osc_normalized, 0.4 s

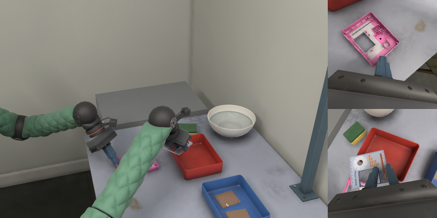R 975 -33 104, 43 34 -84, 62 -78 0, 25. L 744 48 34, 39 -40 -83, -72 -69 0, 0. Camera 614 -1046 899, 24 82 -51, 96 -29 -1

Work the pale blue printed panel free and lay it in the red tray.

[0.215, -0.058, -0.043, -0.011, -0.016, -0.442, 1.00, 0.000, 0.000, 0.000, 0.000, 0.000, 0.000, 1.00]
